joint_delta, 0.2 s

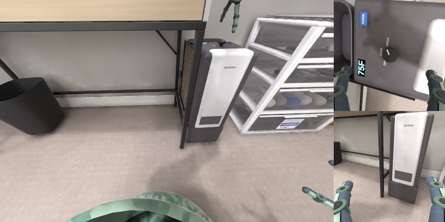R joints 6 19 2 92 110 -70 -19, 366 -112 414, 36 93 -7, 93 -35 8, 83, tips 0 -50 96, 0 49 97. L joints 97 -18 53 62 -59 -95 16, 629 238 615, 23 11 -97, -62 -75 -24, 83, tips 0 50 96, 0 -49 97. Torso joints 8. Camera 113 56 648, 55 51 -67, 68 -74 0

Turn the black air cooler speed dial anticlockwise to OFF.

R500500500500500500500500 L498501502501505503499497t500495500i500507500
